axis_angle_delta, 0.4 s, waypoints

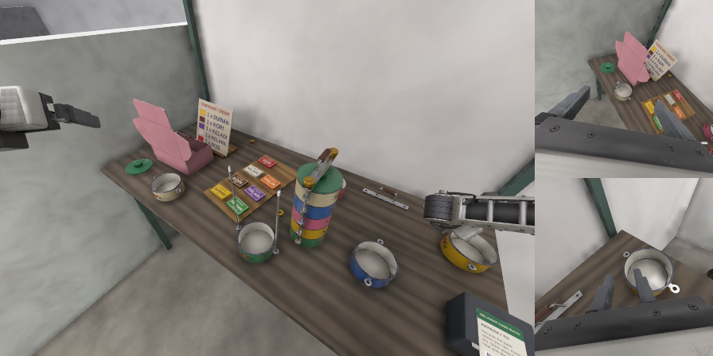R 417 -580 117, 19 -77 -62, -97 -24 0, 34. L 474 333 434, 81 14 -57, 17 -99 0, 110. Base. Head -5 42. Camera 123 -7 600, 74 -6 -67, -9 -100 0

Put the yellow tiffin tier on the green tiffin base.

right position: 1.4 -4.5 -4.9; rotation: -0.12 0.00 0.99 0.4
left position: 0.0 0.0 0.0
base: 0.0 0.0 0.0
